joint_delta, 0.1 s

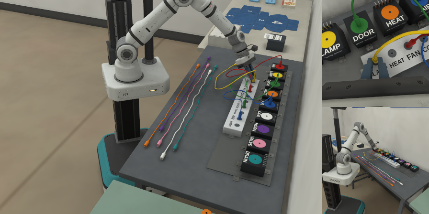R joints -78 40 95 -54 31 91, 290 629 69, 49 30 -82, 52 -85 0, 12. Torso joints 479. Base. Camera 1651 -252 994, -78 21 -59, 26 96 0

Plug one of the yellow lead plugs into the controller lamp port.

R501514497494496508488 B500500500
